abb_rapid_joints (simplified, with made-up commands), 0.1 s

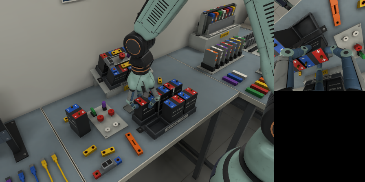R joints -11 18 122 -7 34 -10, 387 65 93, 1 -5 -100, 89 45 -1, 44, tips 0 -33 145, 20 12 143, -29 17 146. Torso joints 289. Base. Camera -11 444 584, 59 -52 -62, -67 -74 -1
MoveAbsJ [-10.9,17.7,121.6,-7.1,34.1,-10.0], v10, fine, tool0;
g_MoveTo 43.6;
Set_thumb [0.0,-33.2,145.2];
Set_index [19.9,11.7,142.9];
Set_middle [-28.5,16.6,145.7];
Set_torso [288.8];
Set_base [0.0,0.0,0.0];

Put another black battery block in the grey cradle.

MoveAbsJ [-11.0,17.9,121.5,-7.4,34.1,-9.7], v20, fine, tool0;
g_MoveTo 47.0;
Set_thumb [0.0,-34.4,144.9];
Set_index [21.9,12.7,142.9];
Set_middle [-30.0,17.0,145.4];
